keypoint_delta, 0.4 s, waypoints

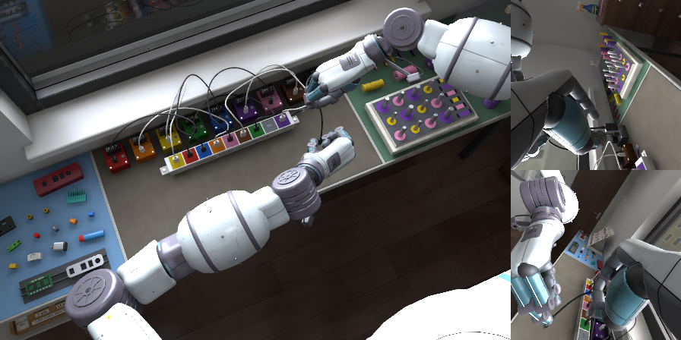R 141 1026 570, -32 94 -12, -88 -35 -32, 0, tips 24 50 134, 28 65 136, 9 56 79. L 162 1107 516, -15 67 73, -92 17 -34, 11, tips 22 -36 153, 23 -81 155, 9 -54 93. Base. Camera 1299, 0 93 37, 100 0 0

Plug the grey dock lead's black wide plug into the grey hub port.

R500500500t502512493i502489493m500500500 L497506514511499503491502496t500494500i501508500m500499500 B500500500
